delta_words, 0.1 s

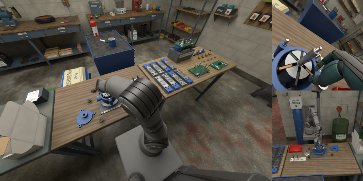R -183 544 427, 0 100 0, 6 0 100, 7, tips 13 25 105, 13 53 105, 6 37 62. Base. Camera 659, 0 78 63, 100 0 0

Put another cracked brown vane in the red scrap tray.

R right 1 down 7 tipaway 0 close 1t500500500i500499500m500500500 B500500500
